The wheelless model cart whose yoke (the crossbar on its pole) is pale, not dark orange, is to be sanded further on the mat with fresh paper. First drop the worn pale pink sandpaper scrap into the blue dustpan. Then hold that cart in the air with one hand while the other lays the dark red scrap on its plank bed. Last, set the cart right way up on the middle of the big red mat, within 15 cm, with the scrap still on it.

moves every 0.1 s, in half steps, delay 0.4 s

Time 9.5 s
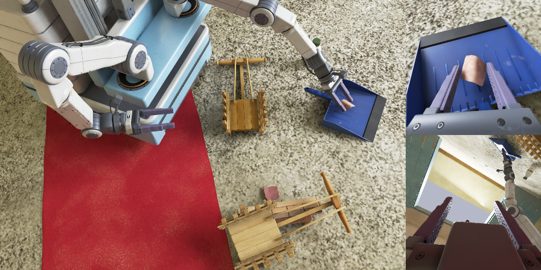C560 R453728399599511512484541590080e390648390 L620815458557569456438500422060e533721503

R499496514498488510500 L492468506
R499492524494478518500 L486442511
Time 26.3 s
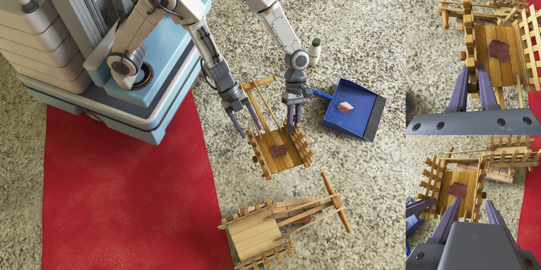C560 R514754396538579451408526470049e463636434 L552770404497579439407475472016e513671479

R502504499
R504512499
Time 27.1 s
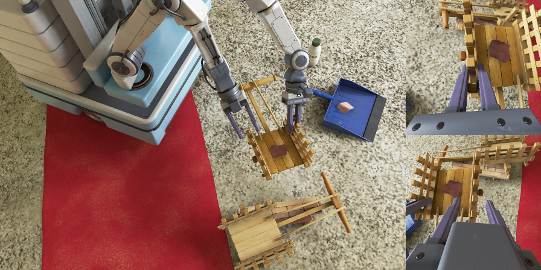C560 R514758395537579451407526472049e466639433 L552770404497579439407475472016e513671479

R512534496
R507522497
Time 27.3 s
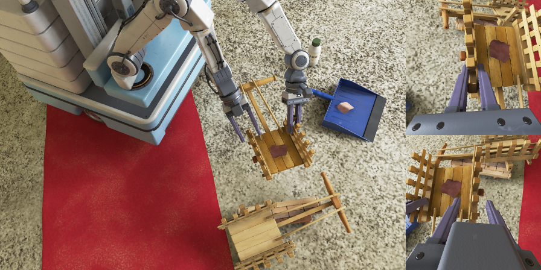C560 R515763394537579451407526472049e471643431 L552770404497579439407475472016e513671479

hold
hold
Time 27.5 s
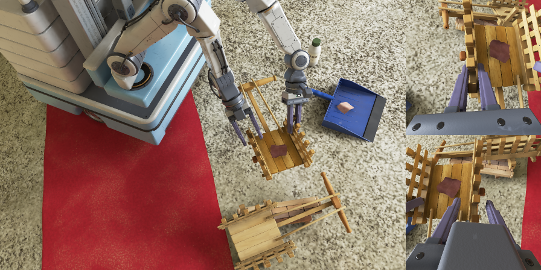C560 R517768394537579451407526472049e475646430 L552770404497579439407475472016e513671479

hold
R500500500500500500460
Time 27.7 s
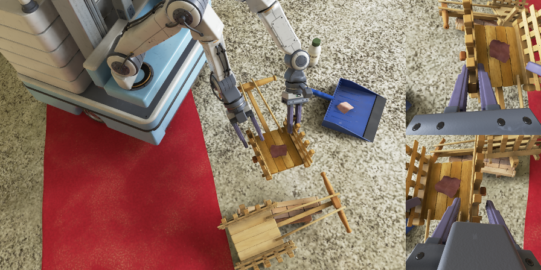C560 R518770394536579451407526472049e476648430 L552770404497579439407475472016e513671479

R500500500500500500460
R500500500500500500470
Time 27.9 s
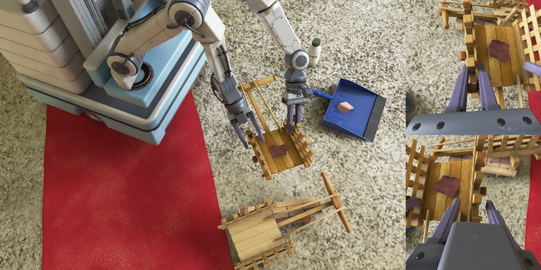C560 R518770393537579451407526472049e477649429 L552770404497579439407475472016e513671479

hold
hold
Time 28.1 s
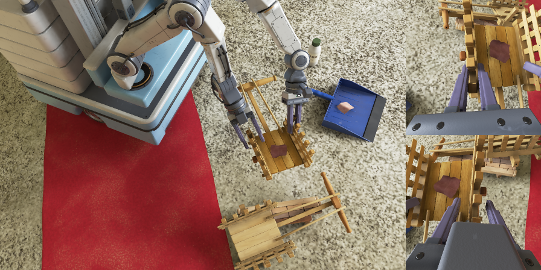C560 R518770393537579451407526472031e477649429 L552770404497579439407475472016e513671479

hold
L497498500500500497532
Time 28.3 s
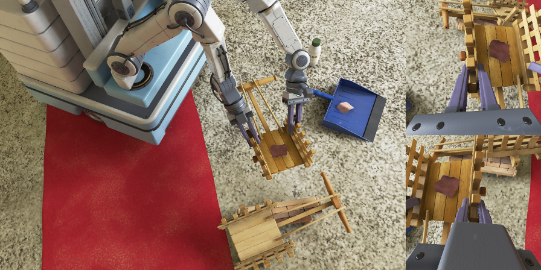C560 R518770393538579451408527472016e477649429 L552770404496579439408474472016e513671479

hold
hold
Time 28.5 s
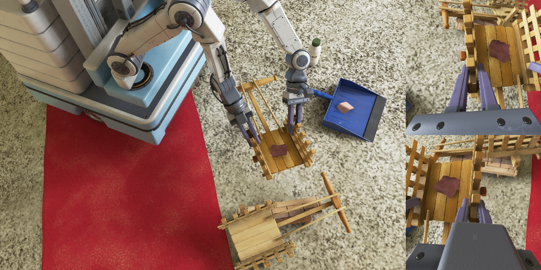C560 R518770394538579451408527472016e477649429 L552770404496579439408474472016e513671479

R501496502 L500502500500500500500
L501498502
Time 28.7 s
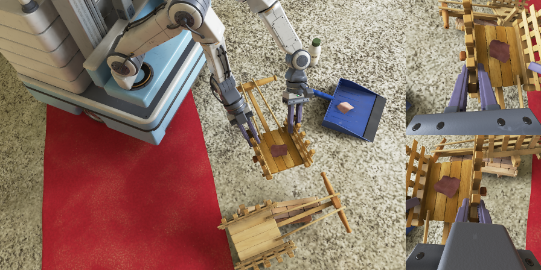C560 R518770393537579451408526472016e477649429 L552770404496579439407474472034e513671479

L503492503
L505474509
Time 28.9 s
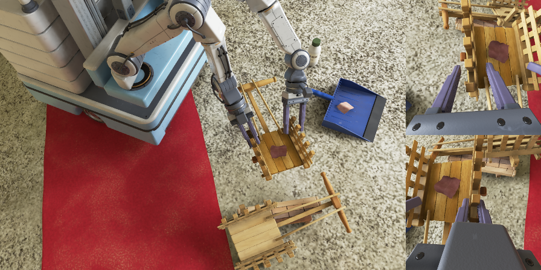C560 R518771393536579451407525472016e477649429 L552770404497579439407475472048e513670479

L510448515
L513426523
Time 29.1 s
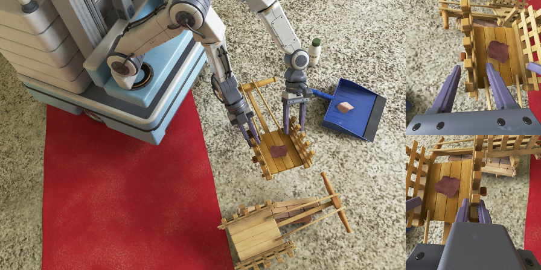C560 R518771393536579451407525472016e477649429 L552770404497579439407475472048e513670479

L517412530
R494492492502502499500 L520408538
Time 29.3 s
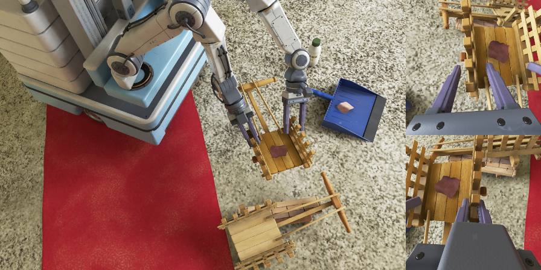C560 R518771393536579451407525472016e477649429 L552769404497579439407475472048e513670479

R484484480502508499500 L523412548
R463470458502518499500 L523426548
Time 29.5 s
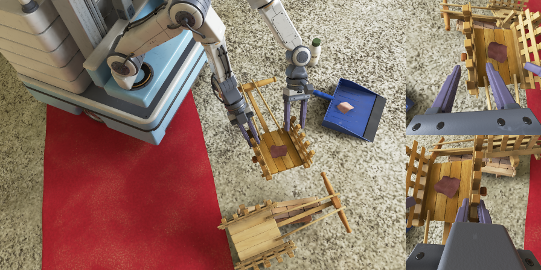C560 R518771393536579451407525472016e477649429 L553764406497579439407475472048e512666481

R439454434500530497500 L519448539
R418442415500538497500 L512468524
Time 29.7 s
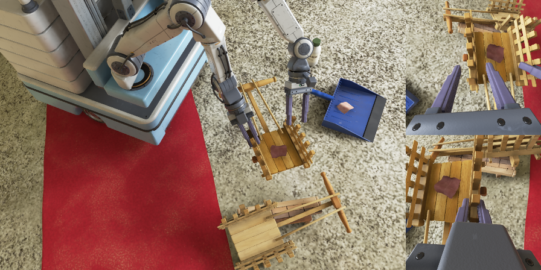C560 R518771393536579451407525472016e477649429 L555757408497579439407475472048e511662484

R402438407500544497500
R392438408500548497500
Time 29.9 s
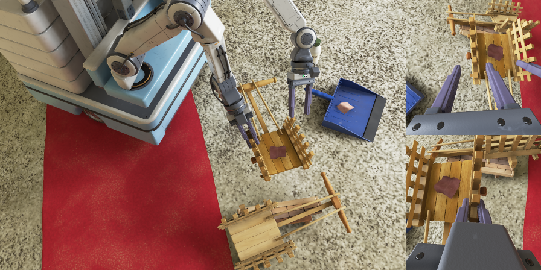C560 R516769391534580450406525475016e475648428 L557750412497579439407475472048e511657487

R384442411499550498500
R378450416499550498500
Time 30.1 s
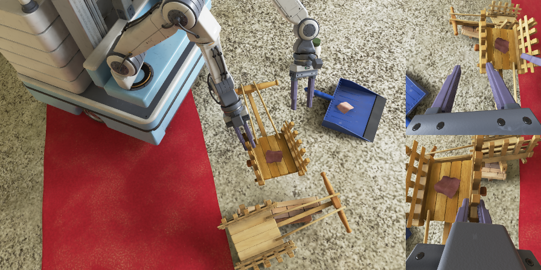C560 R510765385530579447405525484016e471644426 L558747415497579439407475472048e511656489

R372458421500550500500
R367470430500552500500
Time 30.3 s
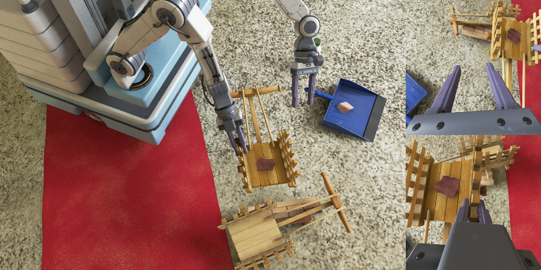C560 R502760377523579444403526496016e465640423 L558746415497579439407475472048e511655490

R364478437499552498500
R362490447499552498500
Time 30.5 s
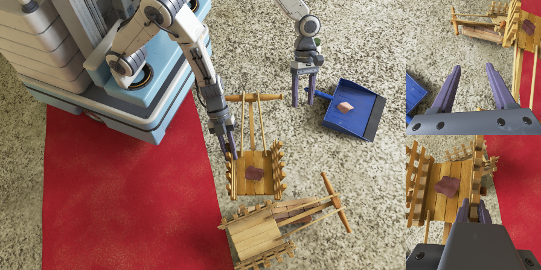C560 R493756371515579441404526509016e460637421 L558746415497579439407475472048e511655490

R360500454499552498500
R359510462499552498500
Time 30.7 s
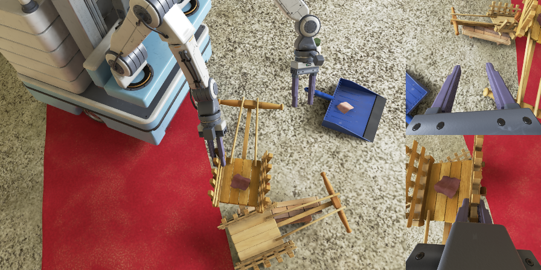C560 R482754365507579440406525523016e455635419 L558746415497579439407475472048e511655490

R359520472499552498500
R361526481499552498500
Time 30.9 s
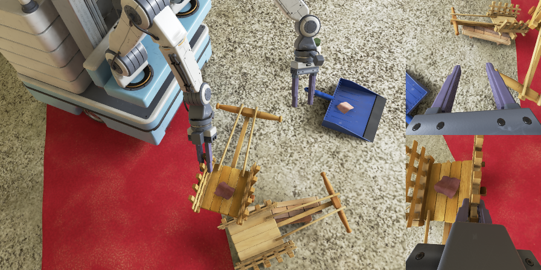C560 R472753360498579439410525536016e451634417 L558746415497579439407475472048e510655490

R362532488500550500500
R364540497500550500500
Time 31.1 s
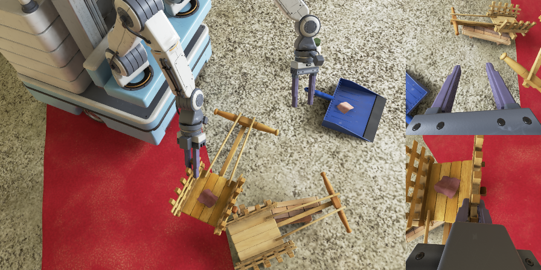C560 R460753357490579440416525548016e448634414 L558746415497579439407475472048e511655490

R364546504500550500500
R366550513499552498500
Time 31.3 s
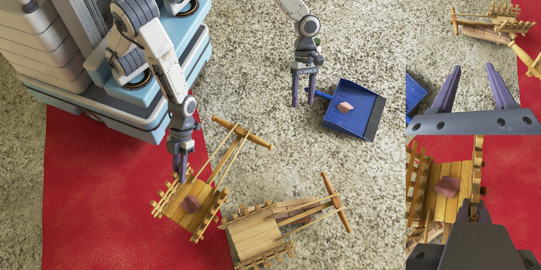C560 R449755355481579442424526559016e446635410 L558746415497579439407475472048e511655490

R370554520499552498500
R373556528499552498500
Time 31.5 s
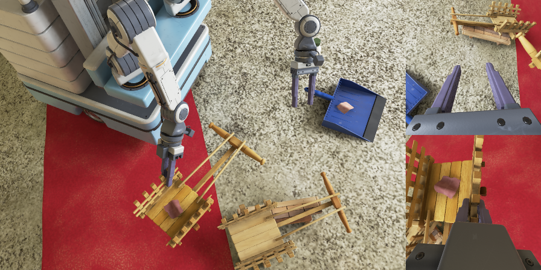C560 R439758354473580446433525569016e445637405 L558746415497579439407475472048e511655490

R377558535499552498500
R380560543497552500500
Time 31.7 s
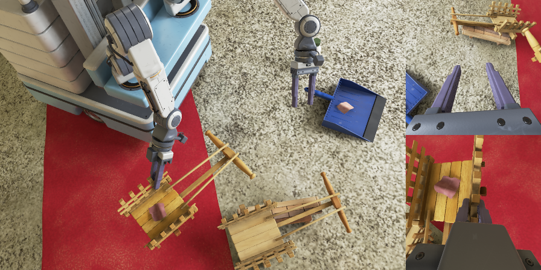C560 R428762355466580450443525578016e443640400 L558746415497579439407475472048e511655490

R385562549498550501500
R390564555498550501500
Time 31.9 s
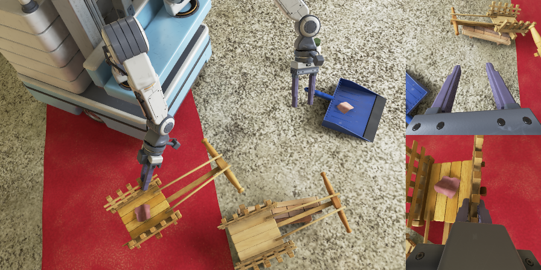C560 R418767357459580455455525586016e440643394 L558746415497579439407475472048e510655490

R394566560500550500500
R399566566499552498500
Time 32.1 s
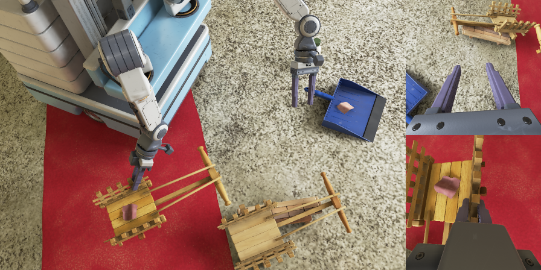C560 R408772360453580461468525591016e437648388 L558746415497579439407475472048e510655490

R406568571499552498500
R410568576497552500500
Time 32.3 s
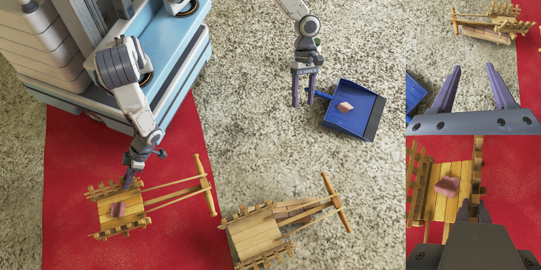C560 R399777364448579468480525595016e433653382 L558746415497579439407475472048e510655490

R416570578498550501500
R423572583498550501500
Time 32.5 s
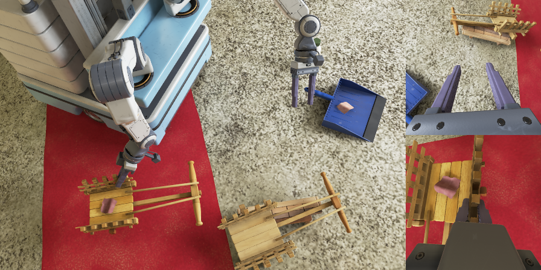C560 R391782369444579476494525597016e428659377 L558746415497579439407475472048e511655490

R430574585500550500500
R442570575498544501500
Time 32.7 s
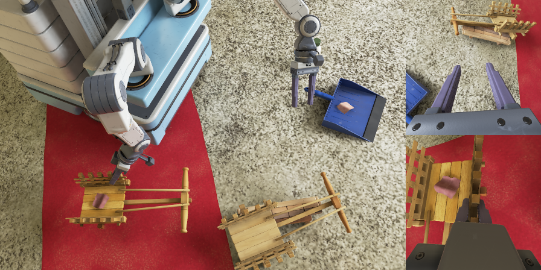C560 R384788374442580484508525597016e422665372 L558746415497579439407475472048e510655490

R460560558497532500500
R478548536497520500500
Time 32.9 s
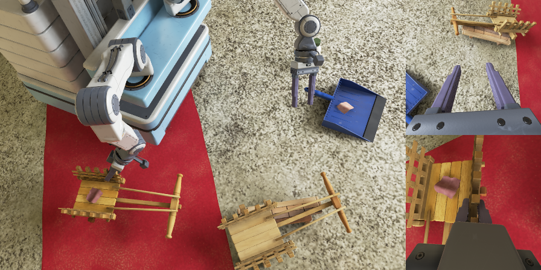C560 R377794381440579493521525595016e416672369 L558746415497579439407475472048e510655490

R489538519
R495530507
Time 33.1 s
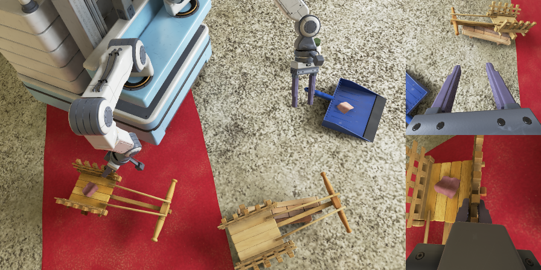C560 R372800387439579501533524591016e409678367 L558746415497579439407475472048e511655490

R498520501
R500512500
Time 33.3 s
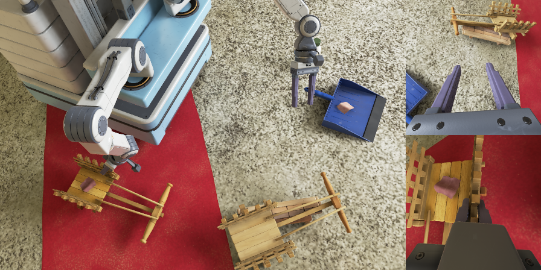C560 R370804391439579505540525588016e405684366 L558746415497579439407475472048e510655490

hold
hold
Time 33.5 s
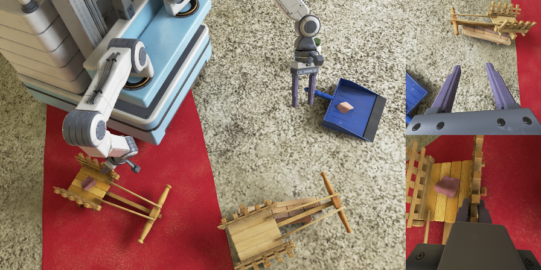C560 R369807392440580506541525588016e404687365 L558746415497579439407475472048e511655490

hold
R500504500502500499532
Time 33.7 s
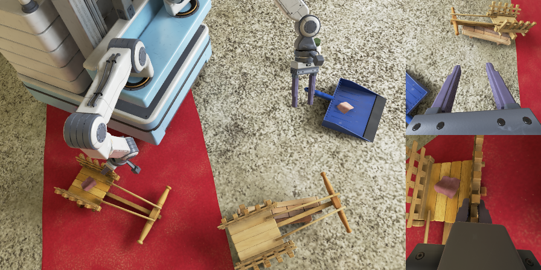C560 R369808392439579505541526587016e404688365 L558746415497579439407475472048e511655490

hold
hold
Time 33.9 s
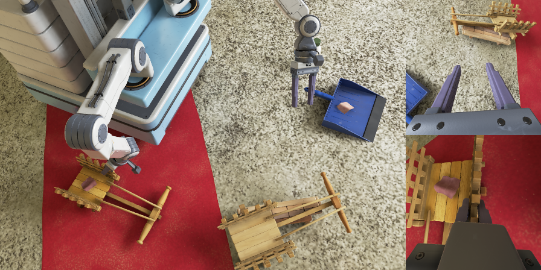C560 R369808392439579505541527587016e404689365 L558746415497579439407475472048e511655490

R500500500
R500498500
R503490500
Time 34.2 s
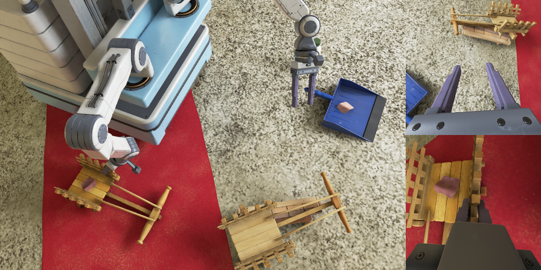C560 R369808392439579505541527587034e404689365 L558746415497579439407475472048e511655490

R508476504
R516450507
